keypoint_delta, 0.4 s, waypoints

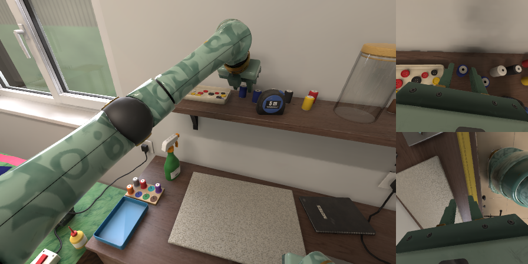R 199 540 136, 6 97 23, -29 24 -92, 29. L 148 207 572, 35 74 58, 86 0 -51, 37. Base. Head 18 34. Camera 1475, 0 56 83, 100 0 0

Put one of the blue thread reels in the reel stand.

R500500500 L502502501499501502498500501 B500500500 E500501
